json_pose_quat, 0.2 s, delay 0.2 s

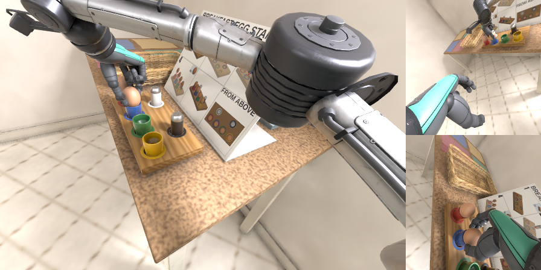R 674 18 882, -7 -15 -99, 91 -41 -1, 37, tips 15 20 124, 24 71 125, 6 73 125, -10 42 59, -21 41 53. L 393 368 988, 1 -1 -100, -94 34 -1, 62, tips 15 -8 124, 24 -85 126, 6 -85 125, -10 -41 66, -22 -39 59. Base. Head -18 20. Camera 252 -29 1104, 70 -29 -65, -29 -95 11
{"right": {"position": [0.674, 0.018, 0.882], "rotation": [0.041, 0.837, 0.540, -0.071], "gripper": 0.037, "thumb": [0.015, 0.020, 0.124], "index": [0.024, 0.071, 0.125], "middle": [0.006, 0.073, 0.125], "ring": [-0.010, 0.042, 0.059], "little": [-0.021, 0.041, 0.053]}, "left": {"position": [0.393, 0.368, 0.988], "rotation": [0.000, -0.574, 0.819, -0.007], "gripper": 0.062, "thumb": [0.015, -0.008, 0.124], "index": [0.024, -0.085, 0.126], "middle": [0.006, -0.085, 0.125], "ring": [-0.010, -0.041, 0.066], "little": [-0.022, -0.039, 0.059]}, "base": [0.000, 0.000, 0.000], "head": [-0.314, 0.351]}

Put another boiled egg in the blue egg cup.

{"right": {"position": [0.674, 0.018, 0.881], "gripper": 0.023, "thumb": [0.015, 0.025, 0.124], "index": [0.024, 0.068, 0.125], "middle": [0.006, 0.071, 0.125]}, "left": {"position": [0.392, 0.368, 0.988], "index": [0.024, -0.085, 0.125], "little": [-0.021, -0.039, 0.059]}}
